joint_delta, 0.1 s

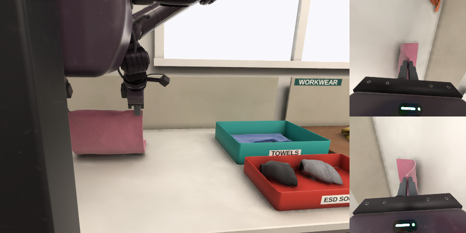R joints 106 28 -129 140 -70 -48 110, 380 -138 1035, 59 0 -81, -81 0 -59, 4. L joints 106 17 -125 137 -75 -44 120, 380 100 1035, 59 0 -81, 81 0 59, 4. Torso joints 861. Base. Camera -374 -174 1210, 96 -12 -25, -12 -99 2

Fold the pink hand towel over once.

R462485489503507505514496 L464485489504511507513496 B500500500
